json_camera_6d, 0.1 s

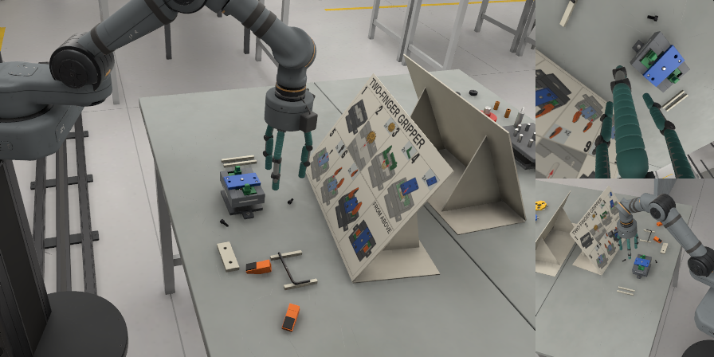R 33 -11 1218, -7 82 57, -98 6 -19, 78. Base. Camera 777, 6 -82 -57
{"arm": {"position": [0.033, -0.011, 1.218], "rotation": [0.190, 0.570, -0.799, -0.980, 0.055, -0.193], "gripper": 0.078}, "base": [0.000, 0.000, 0.000]}

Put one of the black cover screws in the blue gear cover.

{"arm": {"position": [0.050, 0.013, 1.235], "rotation": [0.063, 0.570, -0.819, -0.997, -0.004, -0.079], "gripper": 0.043}, "base": [0.000, 0.000, 0.000]}
